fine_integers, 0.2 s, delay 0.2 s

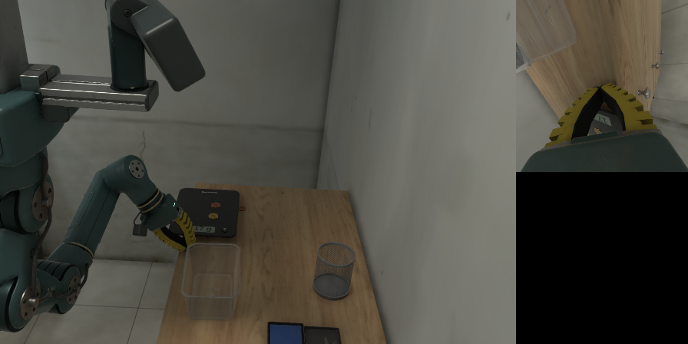R 217 337 14, 58 2 -82, -82 -2 -58, 0. Base. Camera 386 -644 775, -1 87 -49, 100 4 5
21713,33674,1357,-18852,18451,-5823,0,0,0,0

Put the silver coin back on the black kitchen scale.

21395,33600,1239,-18818,18400,-5907,0,0,0,0
